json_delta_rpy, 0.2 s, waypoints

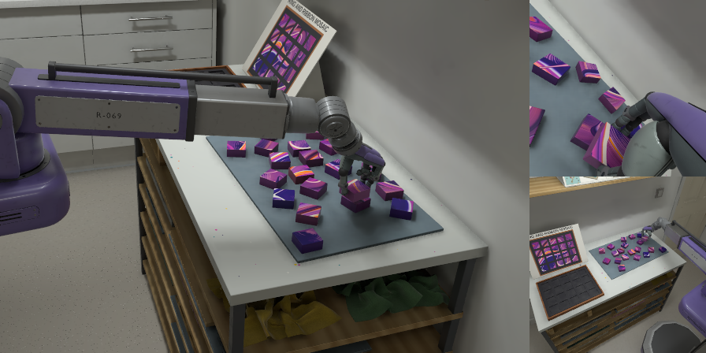R 769 -152 82, 0 0 -100, 99 13 0, 44, tips 15 14 122, 24 73 123, 6 73 123, -8 28 65, -16 31 56. Base. Camera -4 -1182 827, 40 77 -50, 90 -43 5

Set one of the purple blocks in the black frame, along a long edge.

{"arm": {"position": {"x": -15.8, "y": 65.6, "z": 3.0}, "rotation": {"roll": 0.0, "pitch": 0.1, "yaw": 7.0}, "grip": 0.32, "thumb": {"thumb_x": 1.2, "thumb_y": 24.9, "thumb_z": -6.0}, "index": {"index_x": -0.9, "index_y": -14.5, "index_z": -3.2}, "middle": {"middle_x": -0.5, "middle_y": -13.8, "middle_z": -4.2}, "ring": {"ring_x": -0.2, "ring_y": 0.0, "ring_z": -1.7}, "little": {"little_x": 0.6, "little_y": 0.1, "little_z": 0.8}}}
